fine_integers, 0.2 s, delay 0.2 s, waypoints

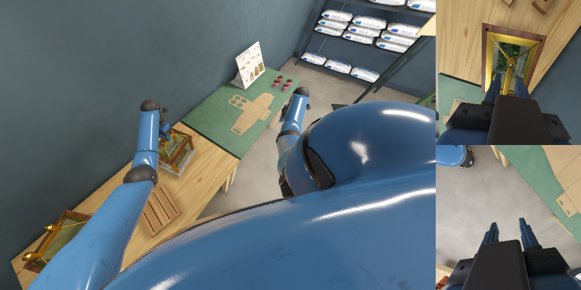R 443 -691 244, 0 0 -100, 98 -20 0, 46. L 654 7 279, 0 0 -100, 80 60 0, 32. Base. Camera 93 -33 957, 48 -25 -84, -46 -89 0
44304,-69072,24397,24339,19848,13,4639,65388,674,27943,14019,28088,32,3169,0,0,0

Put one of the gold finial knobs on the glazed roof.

44237,-69007,24496,24442,19750,-31,4639,62857,3743,29064,13912,28145,28,3169,-6,-6,-10
